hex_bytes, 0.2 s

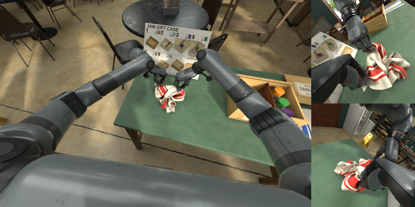R 148 568 462, -1 100 -5, -100 0 8, 0, tips 15 42 124, 24 57 123, 6 53 125, -14 42 56. L 23 570 502, -2 100 -5, -93 -3 -37, 0, tips 16 -38 124, 24 -52 125, 6 -50 125, -13 -42 57. Base. Head 8 58. Camera 666, 0 85 53, 100 0 0

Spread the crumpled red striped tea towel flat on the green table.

95E7E161A7F986081AFFF80080080080080080080080080080080080096388F6117CF84C8D7FFA800800800800800800800800800800800800800800800800800
